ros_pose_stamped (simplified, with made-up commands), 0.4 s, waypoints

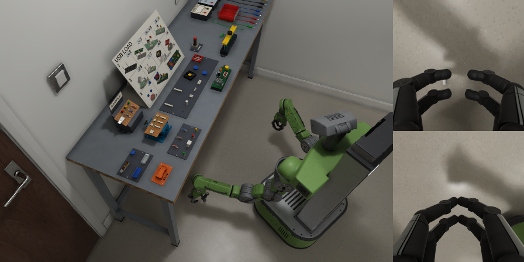R 468 -287 231, 0 0 -100, -97 -22 0, 0, tips 18 -7 146, 18 6 146, -18 5 146, -18 -8 146. L 443 475 91, -2 0 -100, 19 98 0, 24, tips 18 21 131, 18 -19 131, -18 -19 131, -18 19 131. Base. Camera -190 975 1997, 46 -36 -81, -62 -79 -1
right_pose: {position: {x: 0.4676, y: -0.2867, z: 0.2308}, orientation: {x: 0.782, y: -0.624, z: -0.001, w: 0.001}}
right_gripper: {position: 0.0000}
right_thumb: {thumb_x: 0.0185, thumb_y: -0.0071, thumb_z: 0.1459}
right_index: {index_x: 0.0184, index_y: 0.0058, index_z: 0.1462}
right_middle: {middle_x: -0.0184, middle_y: 0.0054, middle_z: 0.1461}
right_ring: {ring_x: -0.0184, ring_y: -0.0076, ring_z: 0.1459}
left_pose: {position: {x: 0.4428, y: 0.4746, z: 0.0906}, orientation: {x: -0.095, y: -0.995, z: 0.000, w: 0.008}}
left_gripper: {position: 0.0238}
left_thumb: {thumb_x: 0.0183, thumb_y: 0.0209, thumb_z: 0.1310}
left_index: {index_x: 0.0184, index_y: -0.0189, index_z: 0.1308}
left_middle: {middle_x: -0.0184, middle_y: -0.0188, middle_z: 0.1307}
left_ring: {ring_x: -0.0184, ring_y: 0.0189, ring_z: 0.1308}
base: {forward: 0.0000, left: 0.0000, turn_left: 0.000}

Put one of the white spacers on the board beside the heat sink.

right_pose: {position: {x: 0.4676, y: -0.2866, z: 0.2308}, orientation: {x: 0.782, y: -0.624, z: -0.001, w: 0.001}}
right_thumb: {thumb_x: 0.0185, thumb_y: -0.0045, thumb_z: 0.1448}
right_index: {index_x: 0.0184, index_y: 0.0030, index_z: 0.1452}
right_middle: {middle_x: -0.0184, middle_y: 0.0021, middle_z: 0.1444}
right_ring: {ring_x: -0.0184, ring_y: -0.0037, ring_z: 0.1441}
left_pose: {position: {x: 0.4951, y: 0.4316, z: 0.0655}, orientation: {x: -0.114, y: -0.994, z: 0.001, w: 0.000}}
left_gripper: {position: 0.0205}
left_thumb: {thumb_x: 0.0184, thumb_y: 0.0183, thumb_z: 0.1310}
left_index: {index_x: 0.0184, index_y: -0.0189, index_z: 0.1309}
left_middle: {middle_x: -0.0184, middle_y: -0.0189, middle_z: 0.1308}
left_ring: {ring_x: -0.0184, ring_y: 0.0189, ring_z: 0.1309}
